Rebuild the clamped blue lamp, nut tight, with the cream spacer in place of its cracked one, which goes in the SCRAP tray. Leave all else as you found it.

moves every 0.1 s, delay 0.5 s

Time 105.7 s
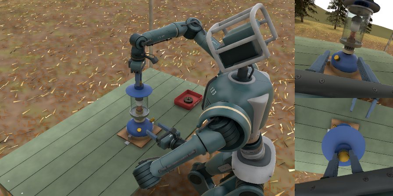C534 R491675537499600500470500405027e556618576 L509720508431500572572500569071e503695413

R501501500500556499500
R501501500500556498500
R501501500500545498500
R500500500500523499500
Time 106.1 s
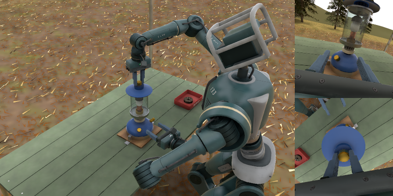C534 R491675537499600500410499456027e557613573 L509720508431500572572500569071e503695413

hold
hold
R500500500499500500510
hold
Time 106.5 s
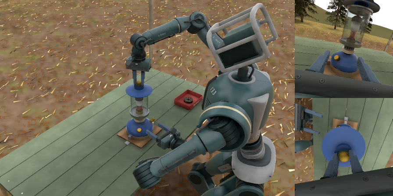C534 R491675537499600500406499534027e559608569 L509720508431500572572500569071e503695413

hold
R500500500
R500500500500496500500
R500500500501477500500
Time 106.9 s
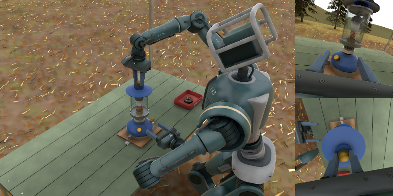C534 R491675537500600501415499552026e559607568 L509720508431500572572500569071e503695413

R500500500501457500500
R500500500500446500500
R500500500499444500500e497510509
R500500500500444500500
